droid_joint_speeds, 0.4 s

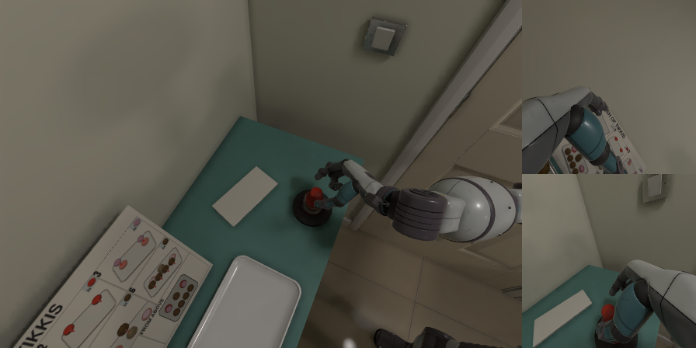R joints 14 31 -25 126 -15 -89 115, 609 -238 123, 64 24 -73, 35 -94 0, 40, tips 22 16 153, 21 99 154, 9 54 92. L joints -4 56 -2 102 38 16 103, 641 442 251, 60 -79 11, -78 -61 -14, 119, tips 21 13 152, 30 -130 154, 6 -130 154. Torso joints 568. Base. Camera 578 119 767, 26 -44 -86, -89 -45 -4

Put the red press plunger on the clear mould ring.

[-0.08, 0.14, 0.12, 0.36, 0.13, -0.24, -0.05, 0.66, 0.000, 0.000, 0.000, 0.000, 0.000, 0.000, 0.000, 0.000, 0.000, 0.00, 0.00, -0.01, -0.01, 0.00, 0.00, 0.00, 0.00, 0.000, 0.000, 0.000, 0.000, 0.000, 0.000, 0.000, 0.000, 0.000, 0.002, 0.000, 0.000, 0.000]
